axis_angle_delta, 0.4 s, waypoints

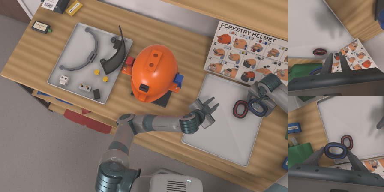R 613 -263 133, -5 -10 -99, 46 88 -11, 96. L 579 -62 116, 70 -33 -63, 56 80 21, 26. Base. Camera 47 28 1657, 28 15 -95, 32 -95 -6

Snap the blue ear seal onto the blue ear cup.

right position: -1.0 8.9 -0.7; rotation: 0.73 0.08 -0.68 7.6; gripper: 9.2
left position: 0.1 -9.1 4.1; rotation: -0.50 0.87 0.01 14.5
base: 0.0 0.0 0.0
